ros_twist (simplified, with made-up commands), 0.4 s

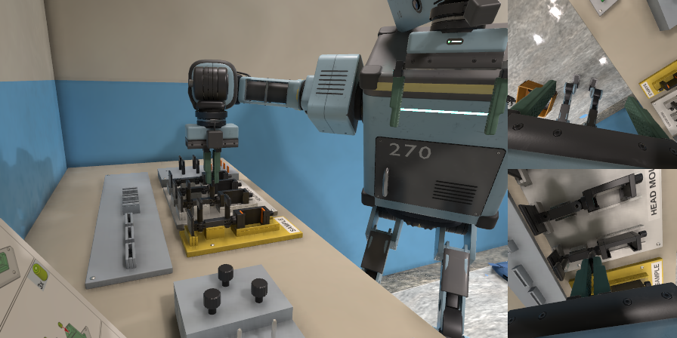R 404 -435 84, 0 0 -100, -73 68 0, 6. L 432 -4 249, 0 0 -100, 0 -100 0, 110. Base. Camera 969 -13 300, -84 -47 -27, -49 87 2

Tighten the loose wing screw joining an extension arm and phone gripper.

right_twist: {linear: {x: 0.000, y: 0.000, z: 0.000}, angular: {x: 0.00, y: 0.00, z: -0.01}}
right_gripper: {position: 0.021}
left_twist: {linear: {x: 0.000, y: 0.000, z: 0.000}, angular: {x: 0.00, y: 0.00, z: 0.00}}
left_gripper: {position: 0.110}
cmd_vel: {linear: {x: 0.000, y: 0.000}, angular: {z: 0.000}}
